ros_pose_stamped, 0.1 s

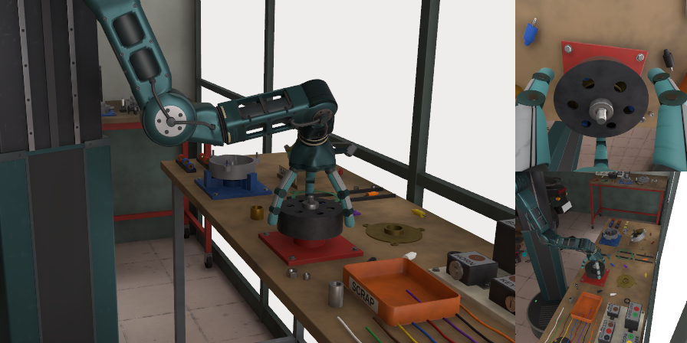R 221 387 73, 0 0 -100, 69 -72 0, 148, tips 0 -85 153, 73 42 153, -73 42 153. Base. Camera 1032 -524 480, -70 66 -26, 68 73 2
pose: {position: {x: 0.2215, y: 0.3874, z: 0.0729}, orientation: {x: -0.927, y: -0.374, z: -0.002, w: 0.000}}
gripper: {position: 0.1478}
thumb: {thumb_x: 0.0000, thumb_y: -0.0849, thumb_z: 0.1529}
index: {index_x: 0.0732, index_y: 0.0423, index_z: 0.1526}
middle: {middle_x: -0.0732, middle_y: 0.0422, middle_z: 0.1526}
base: {forward: 0.0000, left: 0.0000, turn_left: 0.000}

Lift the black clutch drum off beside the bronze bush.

pose: {position: {x: 0.2216, y: 0.3876, z: 0.0734}, orientation: {x: -0.927, y: -0.374, z: -0.003, w: 0.001}}
gripper: {position: 0.1351}
thumb: {thumb_x: 0.0000, thumb_y: -0.0768, thumb_z: 0.1525}
index: {index_x: 0.0646, index_y: 0.0376, index_z: 0.1527}
middle: {middle_x: -0.0645, middle_y: 0.0376, middle_z: 0.1528}
